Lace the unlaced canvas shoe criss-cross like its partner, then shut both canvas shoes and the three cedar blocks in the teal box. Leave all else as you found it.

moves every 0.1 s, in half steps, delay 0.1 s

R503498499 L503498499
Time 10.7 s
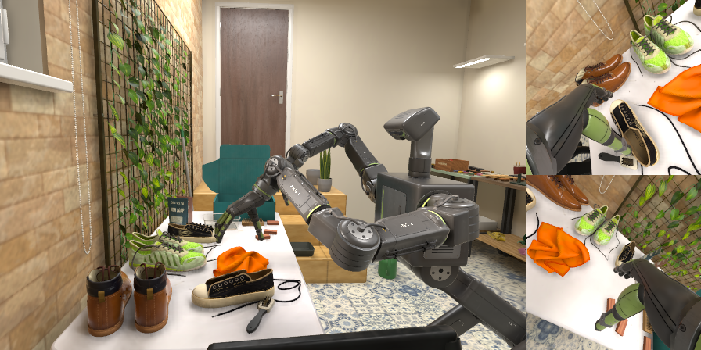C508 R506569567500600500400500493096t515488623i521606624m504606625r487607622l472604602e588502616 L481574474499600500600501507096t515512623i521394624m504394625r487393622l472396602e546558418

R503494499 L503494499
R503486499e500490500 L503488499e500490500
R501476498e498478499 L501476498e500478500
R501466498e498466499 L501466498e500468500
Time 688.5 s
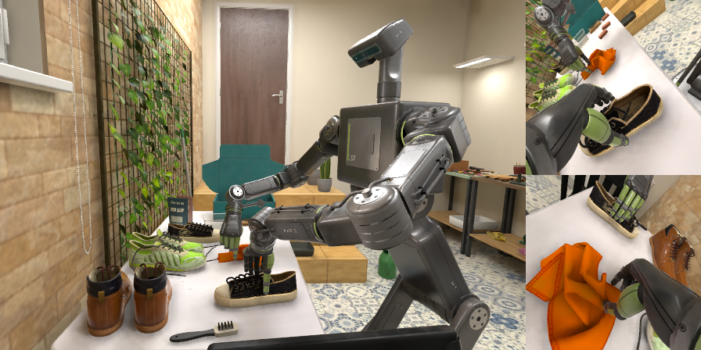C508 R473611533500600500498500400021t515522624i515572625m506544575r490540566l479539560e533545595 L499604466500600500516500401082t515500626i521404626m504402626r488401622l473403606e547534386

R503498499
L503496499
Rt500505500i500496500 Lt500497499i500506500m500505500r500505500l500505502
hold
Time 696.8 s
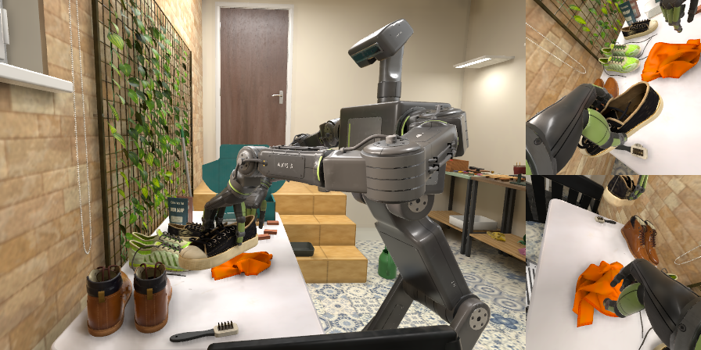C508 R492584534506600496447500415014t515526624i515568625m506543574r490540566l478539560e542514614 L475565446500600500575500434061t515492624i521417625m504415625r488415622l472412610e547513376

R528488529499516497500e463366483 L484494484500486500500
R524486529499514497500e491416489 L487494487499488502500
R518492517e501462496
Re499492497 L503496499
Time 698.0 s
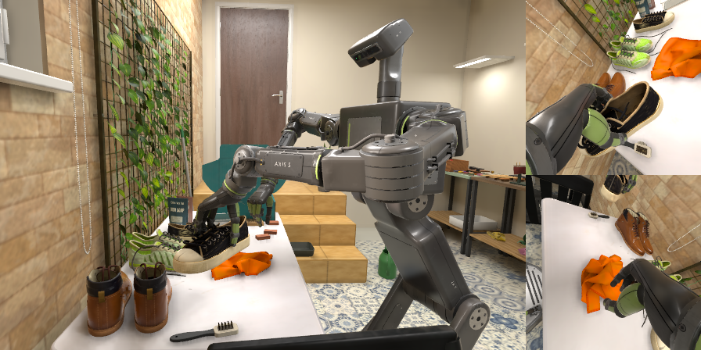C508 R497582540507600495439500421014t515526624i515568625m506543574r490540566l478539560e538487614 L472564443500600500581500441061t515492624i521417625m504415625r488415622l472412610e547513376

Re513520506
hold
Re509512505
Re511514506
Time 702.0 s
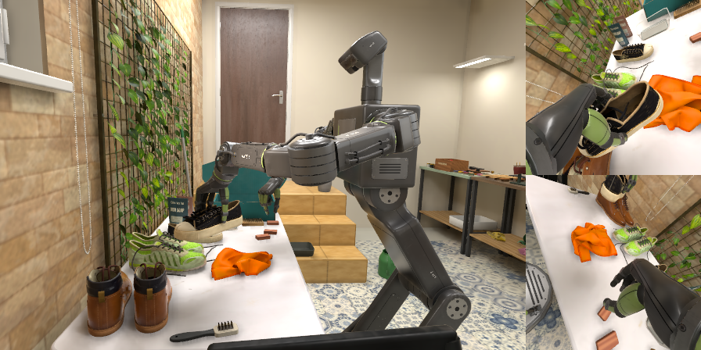C508 R507582588506600493423500436014t515526624i515568625m506543574r490540566l478539560e573504649 L461564499500600500566500425061t515492624i521417625m504415626r488415622l472412610e522513413

B493449444
B494455450
B495464459
B497474470
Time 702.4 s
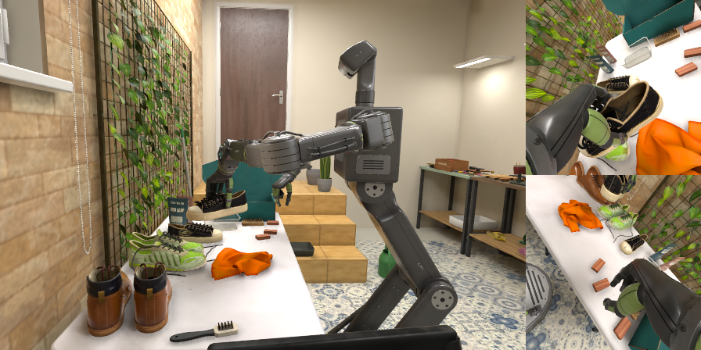C508 R522582622505600492413500450014t515526624i515568625m506543574r490540566l478539560e597504672 L462564542500600499553500415061t515492624i521417625m504415626r488415622l472412610e507513448

B498484483
B500493493
B504492490
B510481477
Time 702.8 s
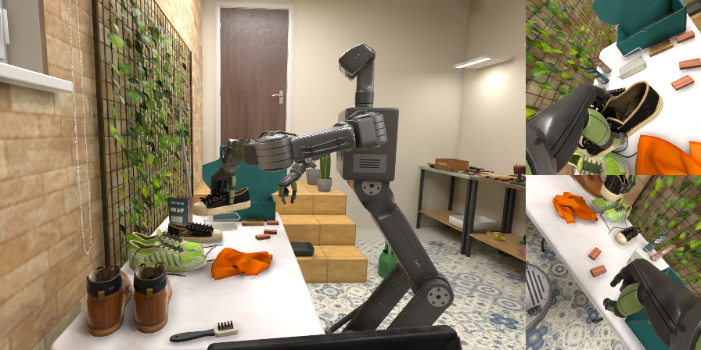C508 R527582631504600492411500454014t515526624i515568625m506543574r490540566l478539560e606504679 L463564553500600500549500413061t515492624i521417625m504415626r488415622l472412610e504513460

B515468462
B519458451
B522451443
Lt499470495 B524446438
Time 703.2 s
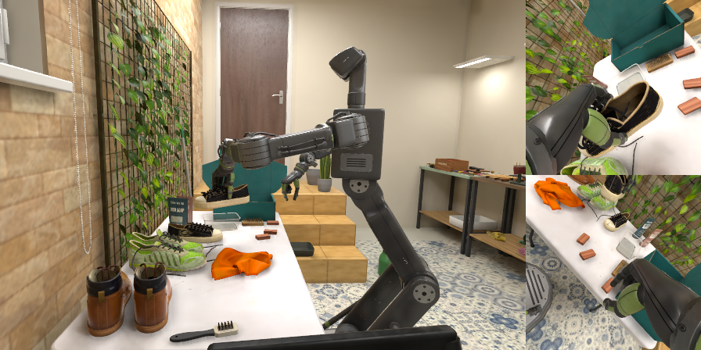C508 R533582653504600492406500465014t515526624i515568625m506543574r490540566l478539560e616504690 L460564584500600500538500407061t515492624i521417625m504415626r488415622l472412610e491513484

B524445437
B523447438
B521451442
B518458450
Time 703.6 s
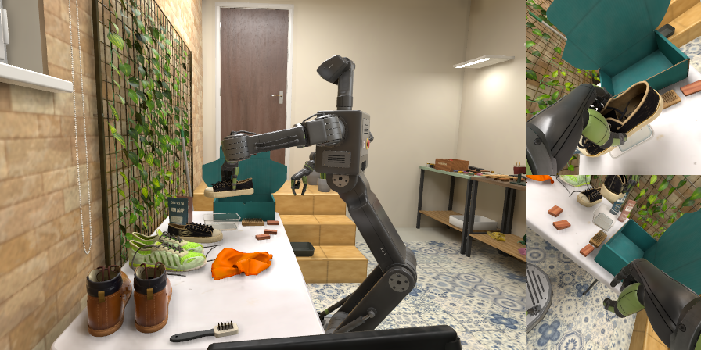C508 R548582688502600491401500483014t515526624i515568625m506543574r490540566l478539560e637504707 L464564634500600500519500402061t514492624i521417625m504415626r488415622l472412610e475513528

B514468462
B510479475
B505490488
hold
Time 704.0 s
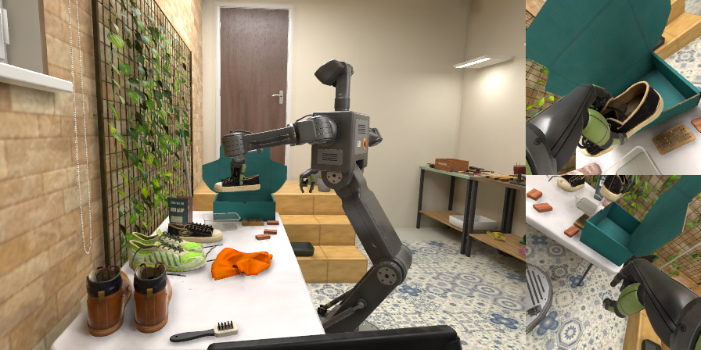C508 R559582705501600491400500494014t515526624i515568625m506543574r490540566l478539560e652504716 L470564660500600499509499400061t514492624i521417625m504415626r488415622l472412610e469513557

hold
hold
hold
hold
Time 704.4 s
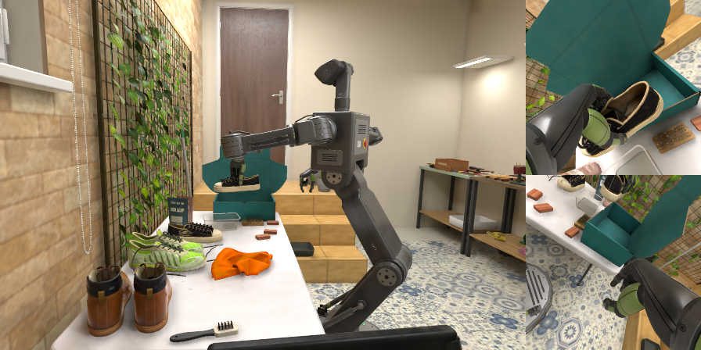C508 R559581703501600491400500494014t515526624i515568625m506543574r490540566l478539560e652504716 L470564658500600500509500400061t514492624i521417625m504415626r488415622l472412610e469513558

hold
hold
hold
L506500544500502500500
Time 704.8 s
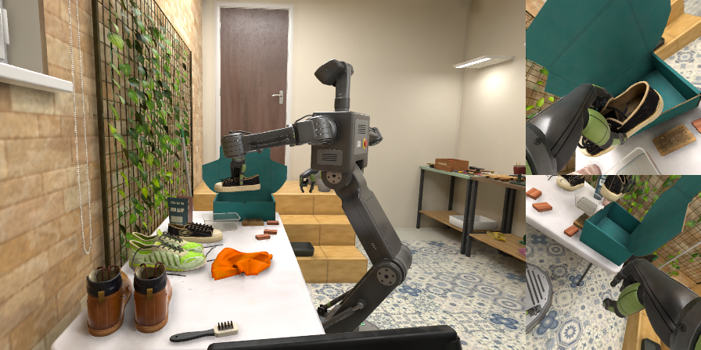C508 R559582705501600491400500494014t515526624i515568625m506543574r490540566l478539560e652504717 L470564659500600500509500400061t514492624i521417625m504415626r488415622l472412610e469513559

L515504594500506500500t501470495m500510498
L519506618500506500500
L516508615502506501500
L514522596501506503500
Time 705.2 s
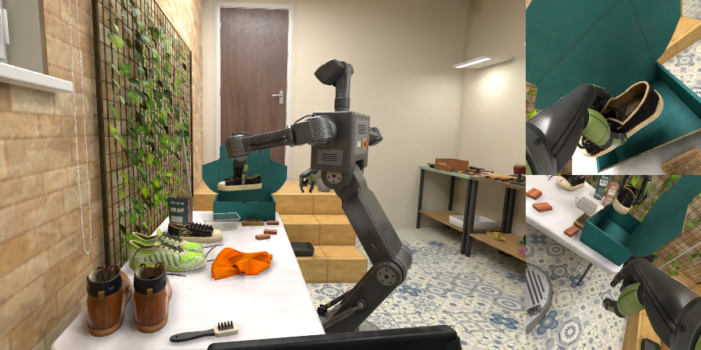C508 R559582705501600491400500494014t515526624i515568625m506543574r490540566l478539560e652504717 L472566678500600499506499400061t515492624i521417625m504415626r488415622l472412610e471515575

L510540569
L506566538e528528550
L501586515502500501500e524536529
L500596506
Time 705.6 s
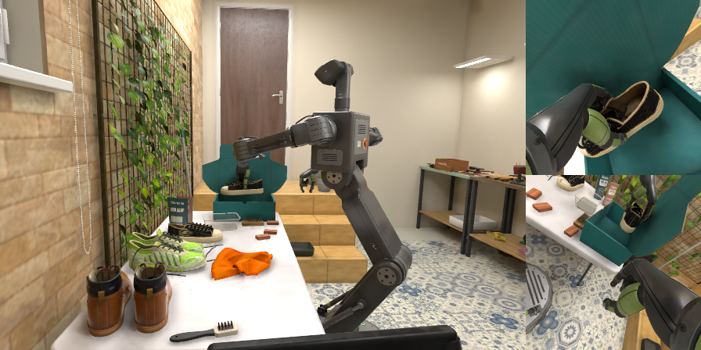C508 R559582704501600491400500494014t515526624i515568625m506543574r490540566l478539560e652504716 L474577692500600499504499400061t515492624i521417625m504415626r488415622l472412610e477519591

L500594506
L502584505
L501570503
L500552500
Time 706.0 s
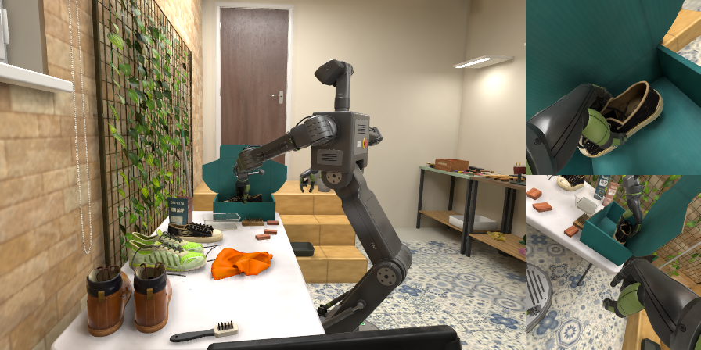C508 R559582705501600491400500494014t515526624i515568625m506543574r490540566l478539560e652504716 L474597693500600500504500400061t515492624i521417625m504415626r488415622l472412610e484529596

L501536498t501477498i499513499m500507499r500504499
L501518496t500492500i500504500m500502500r500501500
Lt500501500i500499500m500499500r500499500
Lt500503500i500497500m500497500r500496500l500497499
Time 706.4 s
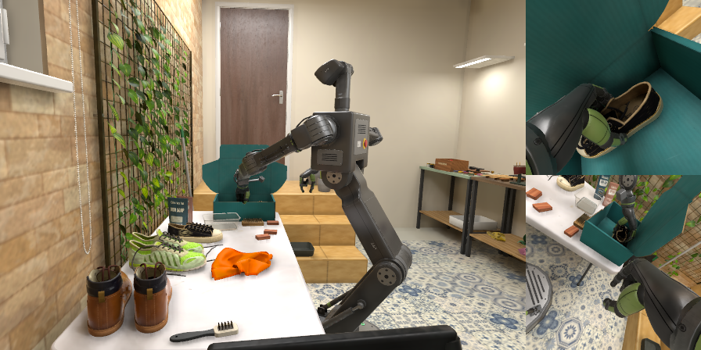C508 R559582704501600491400500494014t515526624i515568625m506543574r490540566l478539560e652504716 L474605694500600500504500400062t515493624i521417625m504415626r488415622l472412610e487534598

Lt500503500i500496500m500496500r500496500l500498499
Ll500501500
L501490498r500501500
R501498498 L502452494m500498500
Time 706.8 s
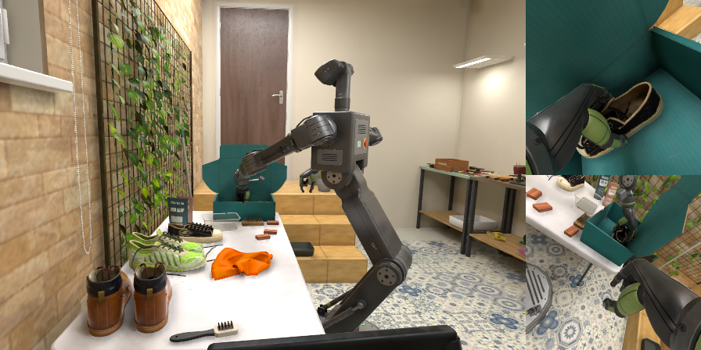C508 R559582704501600491400500494014t515526624i515568625m506543574r490540566l478539560e652504717 L474604693500600500504500400069t515496624i521413625m504412626r488411622l473415610e487534598

L501410490e462454476
L500392487m500499500e460444476
L501394485t500507500i500492500m500494500r500492500l500492498e467446478
L498404476t500509500i500489500m500491500r500489500l499487496
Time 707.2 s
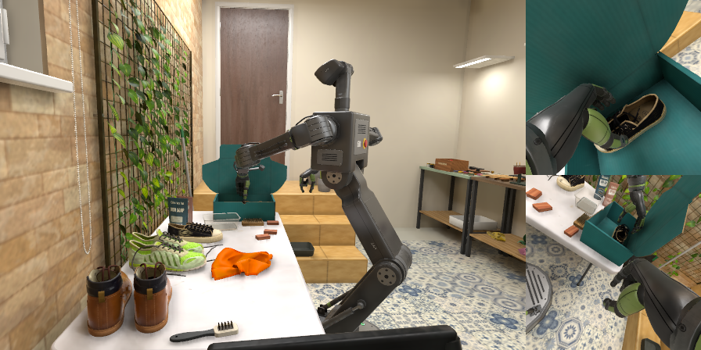C508 R559582704501600491400500494014t515526624i515568625m506543574r490540566l478539560e652504717 L474586692499600500504500400070t515497624i521413625m504410626r488413622l473416611e481526593

L490420461r500490500
L474454434t500503500m500496499l499491496
L460480412
L453500395e477498406
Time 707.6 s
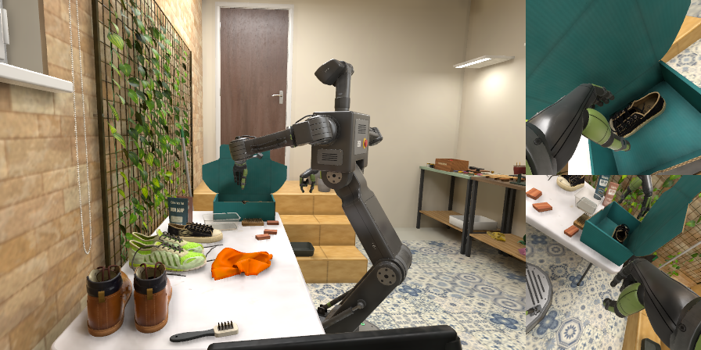C508 R559582705501600491400500494014t515526624i515568625m506543574r490540566l478539560e652504717 L470573681499600500504500400089t515505624i521402625m504402625r488401622l473405607e474518584

L451504390e482494403
L449506390l499496498
L451506390
L453506391
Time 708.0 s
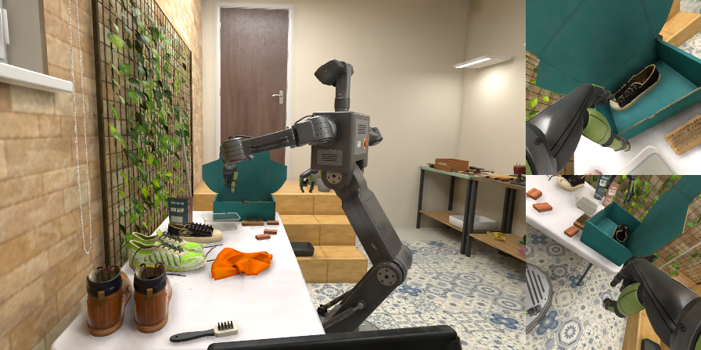C508 R559582704501600491400500494014t515526624i515568625m506543574r490540566l478539560e652505716 L459574658500600500504500400089t515505625i521402625m504402625r488401622l473405607e470517562

L451506390500498500500
L450506392
L449506390e515488425
L451504390
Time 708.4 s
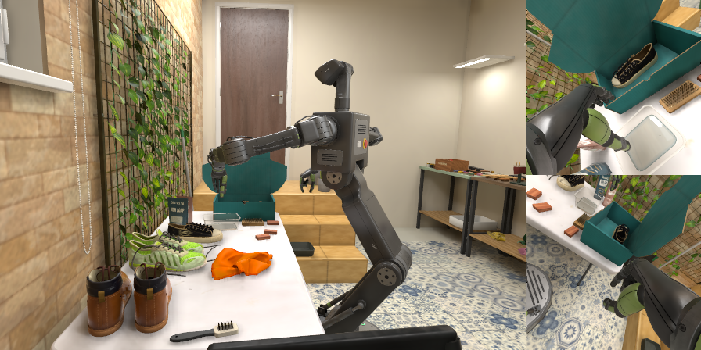C508 R559582704501600491400500494014t515526624i515568625m506543574r490540566l478539560e652504716 L448576635500600500505500400089t515505625i521402625m504402625r488401622l473405607e472518543

L451506390
L451508390
L451504390
L451504390
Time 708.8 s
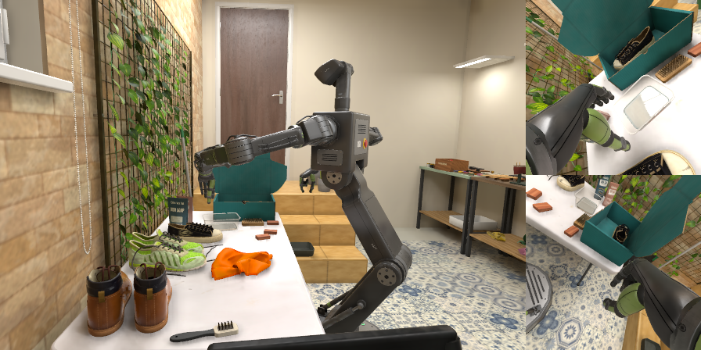C508 R559582704501600491400500494014t515526624i515568625m506543574r490540566l478539560e652504717 L436577612500600500505500400089t515505625i521402625m504402625r488401622l473405607e477516528

L452506393500500500500
L450506392e513492473
L454506400500498500500e514492477
L473502438e506496489
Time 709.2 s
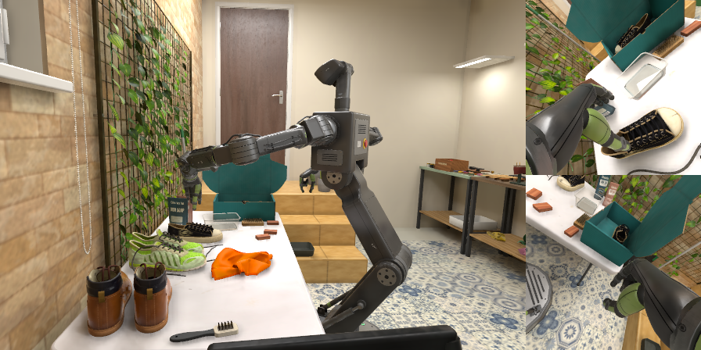C508 R559582704501600491400500494014t515526624i515568625m506543574r490540566l478539560e652504717 L425579588500600500506500400089t515505625i521402625m504402625r488401622l473405607e481515520

L493500477
hold
hold
hold
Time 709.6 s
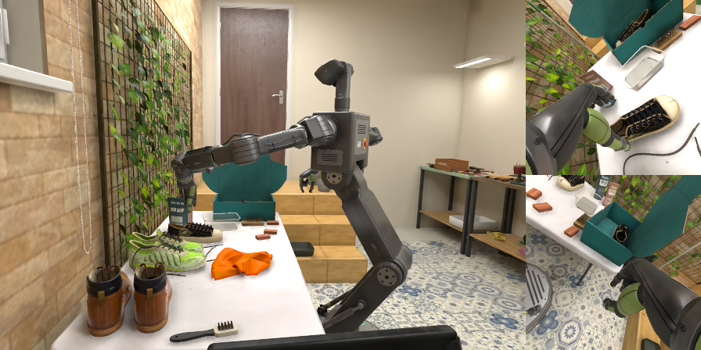C508 R559582704501600491400500494014t515526624i515568625m506543574r490540566l478539560e652504717 L423579583500600500506500400089t515505625i521402625m504402625r488401622l473405607e482514518

hold
L502498501
L503498503
hold
hold
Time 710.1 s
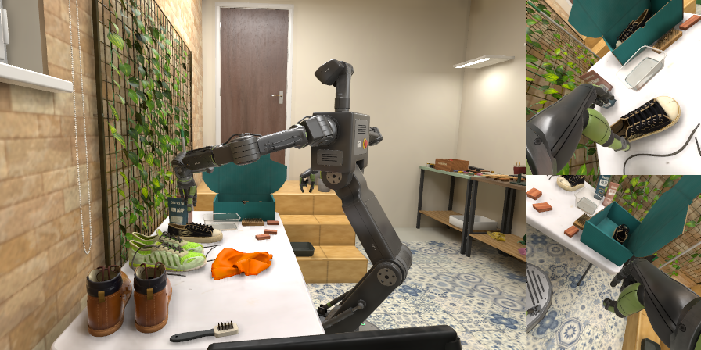C508 R559582704501600491400500494014t515526624i515568625m506543574r490540566l478539560e652504717 L423580584500600500506500400089t515505625i521402625m504402625r488401622l473405607e481514518

hold
L502542501500506500500
L502586501500508500500
L502594501500506500500
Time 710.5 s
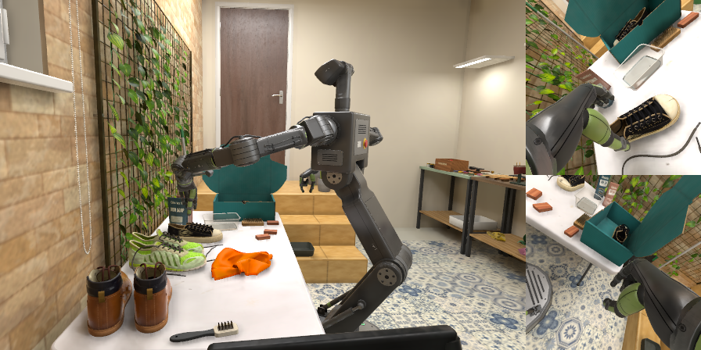C508 R559582704501600491400500494014t515526624i515568625m506543574r490540566l478539560e652504717 L423586584501600500503500400089t515505625i521402625m504402625r488401622l473405607e481516520

L500578500
L500566500
L501554498
L503530499
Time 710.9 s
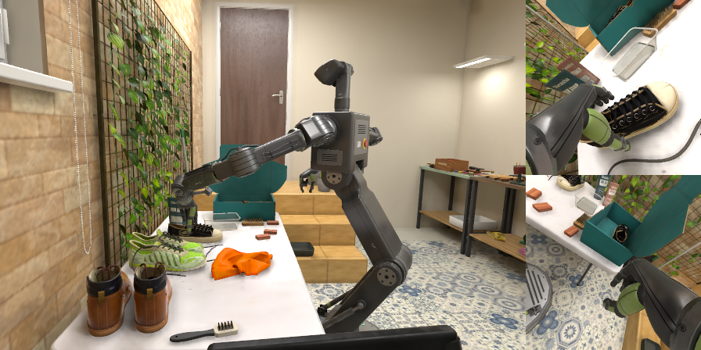C508 R559582704501600491400500494014t515526624i515568625m506543574r490540566l478539560e652504717 L423603584501600500502500400089t515505625i521402625m504402625r488401622l473405607e480525526

hold
L500498500
Lt500496500i500505500m500505500r500504500l500506502
hold
Lt500496500i500505500m500505500r500505500l499506502
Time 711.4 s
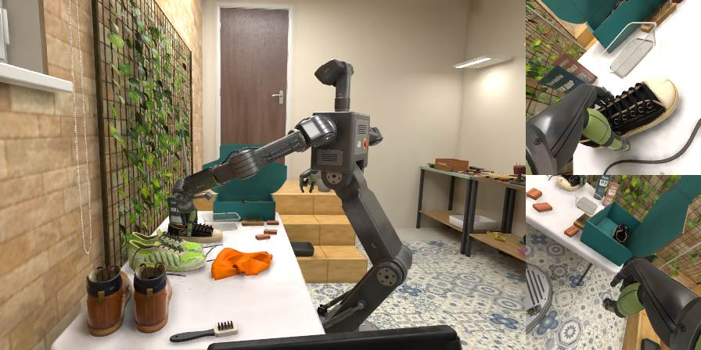C508 R559582704501600491400500494014t515526624i515568625m506543574r490540566l478539560e652504716 L423606584500600500502500400087t515504625i521403625m504402625r488402622l473406607e481528528

L503498499t500496500i500505500m500505500r500505500l499502500
Lt500496500i500505500m500505500r500505500l499500499
Lt500496500i500505500m500505500r500505500l499498499
Lt500497500i500505500m500505500r500505500l499497498
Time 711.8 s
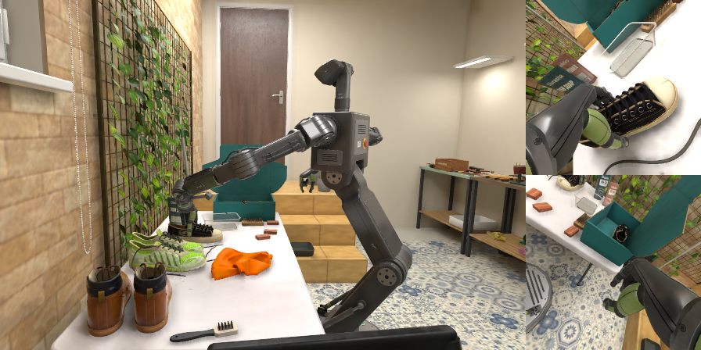C508 R559582704501600491400500494014t515526624i515568625m506543574r490540566l478539560e652504717 L423606584500600500502500400074t515499625i521410625m504410625r488409622l473417611e481528528

Lt500497500i500501500m500505500r500505500l499497498
Lt500497500i500499500m500505500r500505500l499495498
Lt500497500i500499500m500501500r500505500l499492498
Lt500496500m500499500r500505500
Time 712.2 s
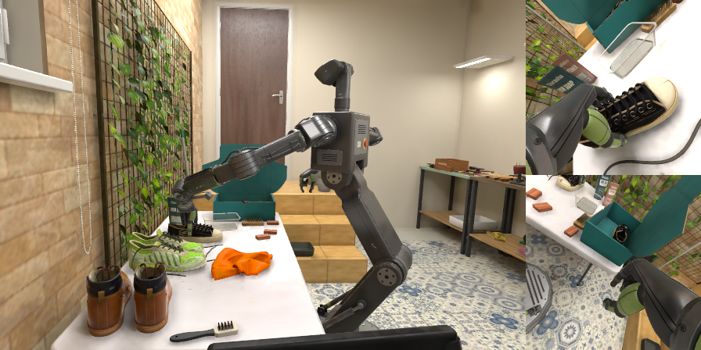C508 R559582704501600491400500494014t515526624i515568625m506543574r490540566l478539560e652504716 L423606584500600500502500400067t515495625i521412625m504414625r488415622l473417611e481528528

Lt500496500r500505500
Lt500500499r499500500
Lt500491500i500506500m500503500r500501500
Lt501479498i500511500m500506499r500503500l500501500
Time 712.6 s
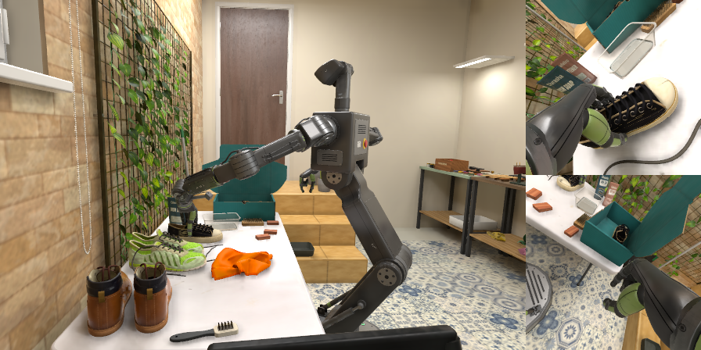C508 R559582704501600491400500494014t515526624i515568625m506543574r490540566l478539560e652504716 L423606584500600500502500400066t515493624i521411625m504413625r487417622l472410609e481528528

Lt502470496i499516499m500509499
Lt502472496r500505499l500501500
Lt502471495i499517499m500511499l500502501
hold
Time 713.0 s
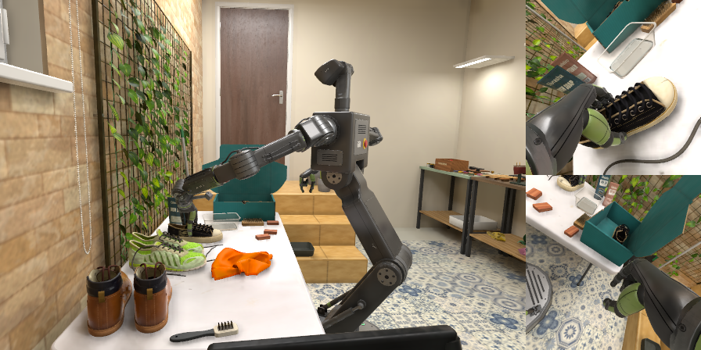C508 R559582704501600491400500494014t515526624i515568625m506543574r490540566l478539560e652504717 L423606584500600500502500400061t515490624i521413625m504415625r487418622l472411609e481528528

Li500517499
Lt501470495l500499500
L502490501
L504452499e500470477
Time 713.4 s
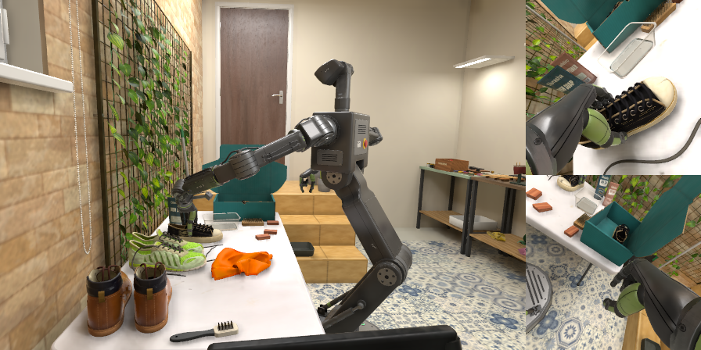C508 R559582704501600491400500494014t515526624i515568625m506543574r490540566l478539560e652504717 L423605584500600500502500400061t516490625i521414625m503416625r487418621l472412610e481528528

L506408500e501448460
L509382499e504444457
L511382499e506450464
L510384501e506454470
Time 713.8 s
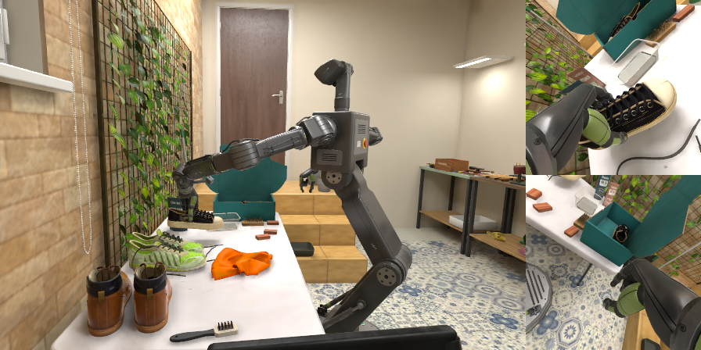C508 R559582704501600491400500494014t515526624i515568625m506543574r490540566l478539560e652504716 L424587584500600500502500400061t516491625i521414625m503416625r487418621l473412610e481519521

L512394508t499470495e503460480
L520414528
L529440550
L539470579
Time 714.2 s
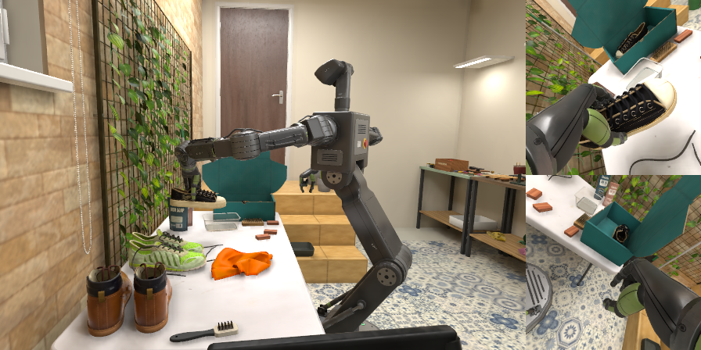C508 R559582704501600491400500494014t515526624i515568625m506543574r490540566l478539560e652504717 L427567588500600500502500400061t515491625i521414625m503416625r487418621l473412610e482510516

L545490598
L550500608
L548500607500498500500e475506549
L550502608e472502556
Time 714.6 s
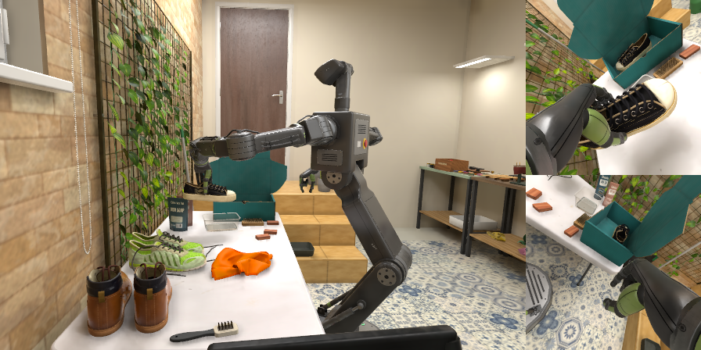C508 R559582704501600491400500494014t515526624i515568625m506543574r490540566l478539560e652504717 L437566609500600500502500400061t515491625i521414625m503416625r487418621l473412610e478512522

L552500607
L552502607
L550500608502498501500
L550502608
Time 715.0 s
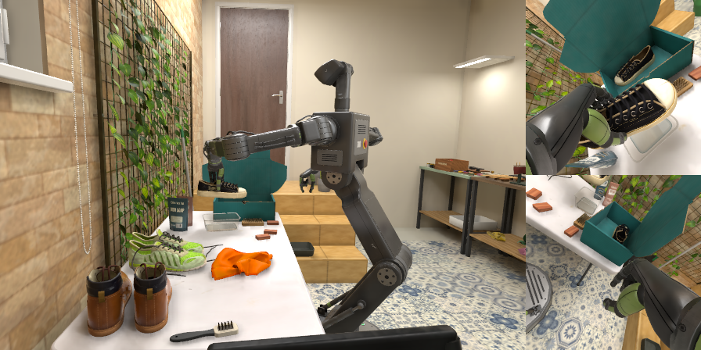C508 R559582704501600491400500494014t515526624i515568625m506543574r490540566l478539560e652505716 L448567633500600500503500400061t515491625i521414625m503416625r487418621l473412610e473513536

L551500606500498500500
L549500605e489504594
L551500606e495502595
L549500605502498501500e501502597
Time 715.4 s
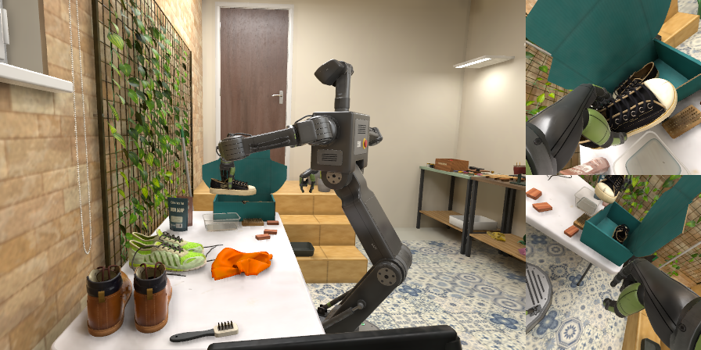C508 R559582704501600491400500494014t515526624i515568625m506543574r490540566l478539560e652504716 L458567656500600499504499400061t515491625i521414625m503416625r487418621l473412610e470515555

L547502596e506504593
L530498561
hold
hold
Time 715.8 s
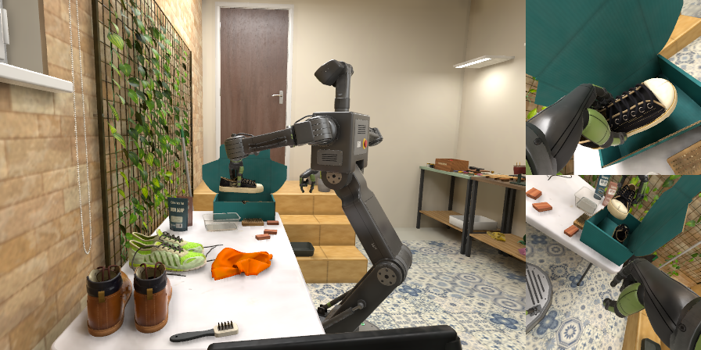C508 R559582705501600491400500494014t515526624i515568625m506543574r490540566l478539560e652505716 L467568673500600500505500400061t515491625i521414625m503416625r487418621l473412610e471516573

hold
hold
hold
hold
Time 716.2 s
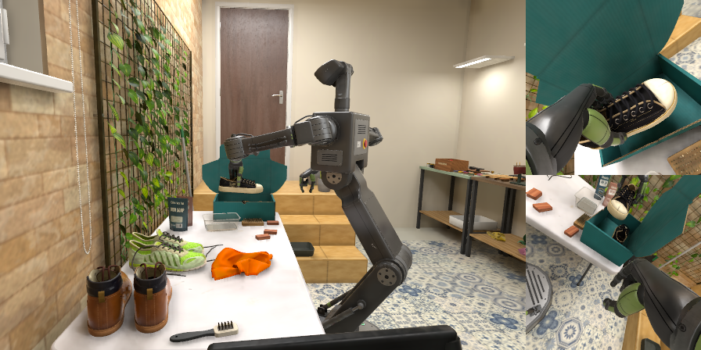C508 R559582704501600491400500494014t515526624i515568625m506543574r490540566l478539560e652505716 L466568673500600500505500400061t515491625i521414625m503416625r487418621l473412610e471516572

L501494496
hold
hold
hold
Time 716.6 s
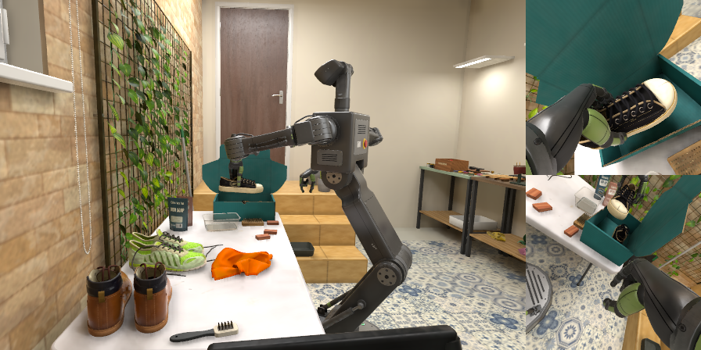C508 R559582705501600491400500494014t515526624i515568625m506543574r490540566l478539560e652505716 L466568673500600500505500400061t515491625i521414625m503416625r487418621l473412610e471516572

hold
L500534500500504500500
L499570502500506500500
L500586500500506500500
L498580499502504501500
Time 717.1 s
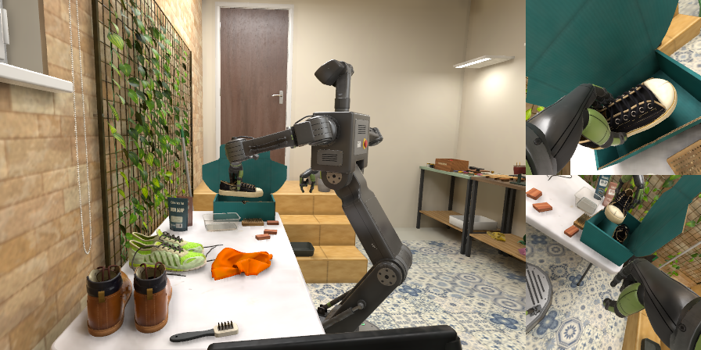C508 R559582704501600491400500494014t515526624i515568625m506543574r490540566l478539560e652505716 L466576673500600500502500400061t515491625i521414625m503416625r487418621l473412610e472520574

L501576498
L501572496500502500500e516532516
L501562496e514524515
L501550498
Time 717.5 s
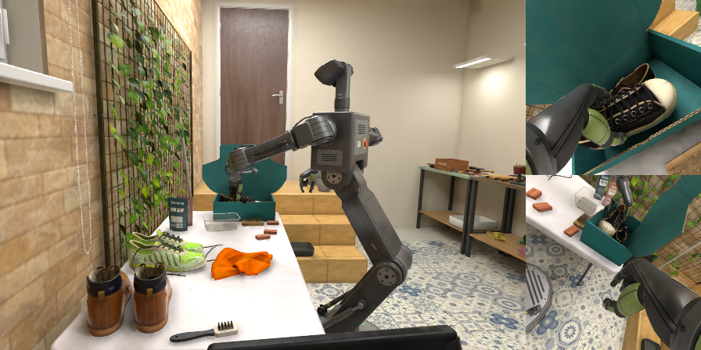C508 R559582704501600491400500494014t515526624i515568625m506543574r490540566l478539560e652505716 L466593673500600500500500400061t515491625i521414625m503416625r487418621l473412610e475528576

L499538497
L501538496t502468495i500516499m501509499
L501536496t502474497i500511500m501505500r500500501
Lt501488500i500502501m500499501r500495501l500498499
